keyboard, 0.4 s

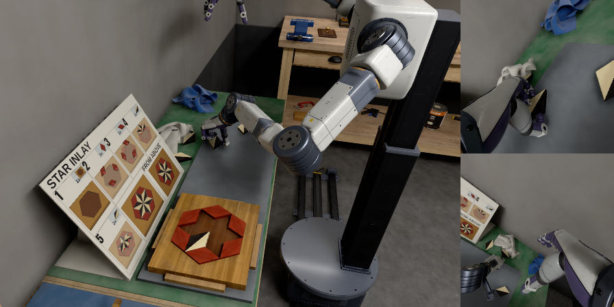R -2 268 1090, 0 100 0, -98 0 19, 96, tips 15 -12 123, 21 106 124, 4 106 125, -13 107 122, -28 104 102. L -29 698 1049, 0 100 0, 82 0 -57, 25, tips 16 -19 106, 16 -73 108, 6 -43 74, -10 -40 66, -21 -40 60. Camera 711, 2 58 82, 100 -4 0

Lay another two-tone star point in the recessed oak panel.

L> r7 x16 thumb 0 -3 0 index 1 3 -1 middle 0 0 -3 ring 0 1 -2 little 0 0 -1
